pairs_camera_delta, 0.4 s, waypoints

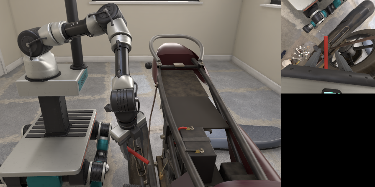R -27 225 854, 9 74 66, 72 -51 47, 63. Camera 1145, 0 -90 -43

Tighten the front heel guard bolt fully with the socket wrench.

position x=-1 y=-1 z=-3 rotation rx=-0.2 ry=+0.0 rz=+0.0 grip=+5
